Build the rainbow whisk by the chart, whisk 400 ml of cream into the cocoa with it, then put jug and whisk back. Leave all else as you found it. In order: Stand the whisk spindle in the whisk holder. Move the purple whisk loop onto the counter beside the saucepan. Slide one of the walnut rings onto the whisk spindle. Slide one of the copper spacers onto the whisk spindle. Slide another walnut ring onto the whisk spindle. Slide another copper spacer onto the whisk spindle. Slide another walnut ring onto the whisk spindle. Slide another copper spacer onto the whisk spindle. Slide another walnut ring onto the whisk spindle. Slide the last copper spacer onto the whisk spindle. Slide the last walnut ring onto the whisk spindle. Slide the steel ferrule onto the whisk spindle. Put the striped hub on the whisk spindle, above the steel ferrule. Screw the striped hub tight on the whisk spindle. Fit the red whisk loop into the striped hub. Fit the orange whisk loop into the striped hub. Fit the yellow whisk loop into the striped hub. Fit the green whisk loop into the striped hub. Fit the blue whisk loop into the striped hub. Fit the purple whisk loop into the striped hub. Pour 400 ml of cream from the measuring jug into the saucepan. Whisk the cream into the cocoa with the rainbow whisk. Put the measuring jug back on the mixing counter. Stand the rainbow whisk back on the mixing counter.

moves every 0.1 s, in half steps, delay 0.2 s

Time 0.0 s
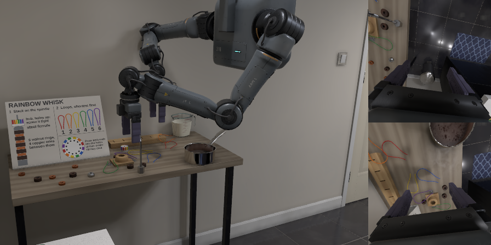C515 R471608653500600500544500410094e459515721 L454601562500600500544500410094e539577560

hold
R500502494501492501500
R497506486504480504500
R496510476507466510500e466504443
R496514467510452513500
R496518459513440516500
R497520452514430520500
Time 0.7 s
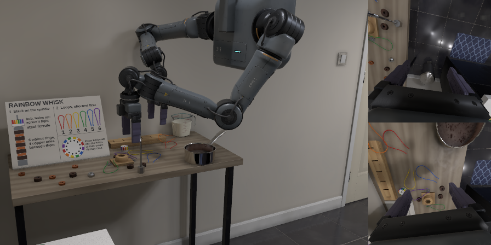C515 R470610648493600504565508425094e452517710 L453601562500600500544500410094e539577560

R499522450513426521500
R502522451511424523500e478520401
R504520453507428524500e483514415
R507518459503432523500e496518439
R510516468501442518500
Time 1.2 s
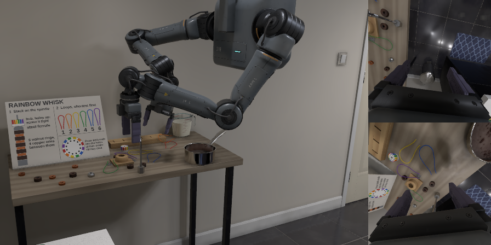C515 R470616635470595502594530485094e445523683 L454601562500600500544500410094e539577560

R511512475499454516500
R514510477496458513500
R516512479496458513500
R517512480496460513500e498492530
R514508486497470508500e494474523
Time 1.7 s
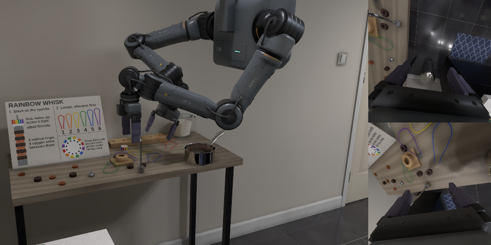C515 R473620627459590483585545529094e446528680 L454601562500600500544500410094e539577560

R507502490496482504500e491464514
R509502492494486503500e490456496
R510502493497486503500e485454470
R511502492497486500500e493464487
R513504490497486500500e503496537
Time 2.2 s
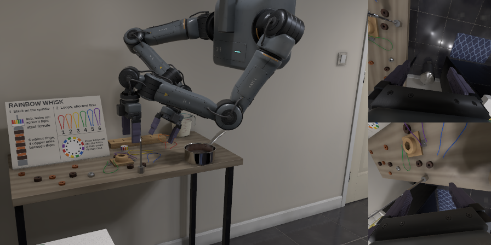C515 R476622625458586472574550544094e444520680 L454601562500600500544500410094e539577560

R509502494497486503500e515524572
R511502492496486501500e525540579
R504500493496488504500e532550572
R499500493496488504500e525538545
R500504494496486504500e514524517
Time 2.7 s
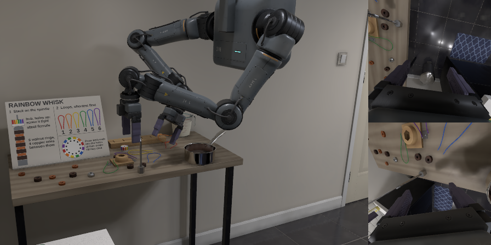C515 R479622623460585465567553552094e449527697 L453601562500600500544500410094e539577560

R511506486493474507500e514528511
R527510485489458508500e523534523
R535512485486450511500e525528534
R541514485483444511500e531520548
R550516482480436511500e534512557
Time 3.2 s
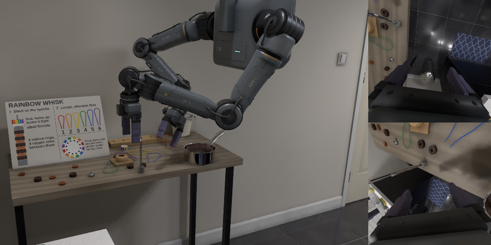C515 R484625620467579448545561565094e454534704 L454601562500600500544500410094e539577560

R551516486482440510500e528506551
R544512490484450507500e524502541
R533508493489462503500e517500526
R523506497493474501500e510498516
R513502499496486501500e506500509
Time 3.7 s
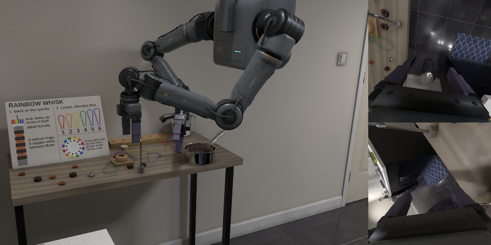C515 R495628616493568427506574567094e461536715 L454601562500600500544500410094e539577560

hold
hold
hold
B501502500
B506509500
B514521500
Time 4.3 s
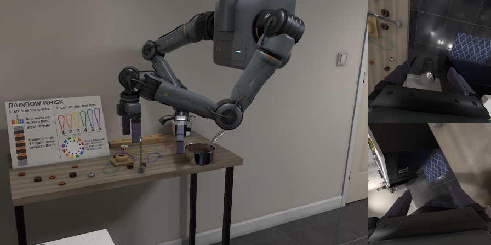C515 R497628616497566425501575566094e462536716 L454601562500600500544500410094e539577559

B522534500
R499500490 B527543500
B529546501
B528545501
B525539500
